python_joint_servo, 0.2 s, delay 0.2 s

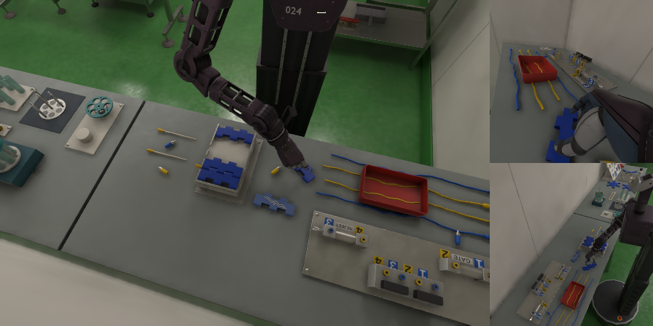R joints 12 30 -66 105 21 -36 44, 301 62 48, -22 42 -88, 86 51 3, 33, tips 12 8 104, 13 71 106, 5 37 62, -8 33 56, -18 33 50. Torso joints 865. Base. Camera 706 -48 808, -43 -8 -90, -15 99 -2
arm.servo_j([0.210, 0.529, -1.145, 1.839, 0.368, -0.626, 0.762])
arm.gripper.move(0.033)
arm.move_thumb(0.012, 0.008, 0.104)
arm.move_index(0.013, 0.071, 0.106)
arm.move_middle(0.005, 0.037, 0.062)
arm.move_ring(-0.008, 0.033, 0.056)
arm.move_little(-0.018, 0.033, 0.050)
torso.move(0.865)
base.move(0.000, 0.000, 0.000)

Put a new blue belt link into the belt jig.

arm.servo_j([-0.073, 0.383, -0.899, 1.878, -0.011, -0.722, 0.981])
arm.move_thumb(0.013, 0.007, 0.104)
arm.move_index(0.013, 0.071, 0.105)
arm.move_ring(-0.009, 0.034, 0.055)
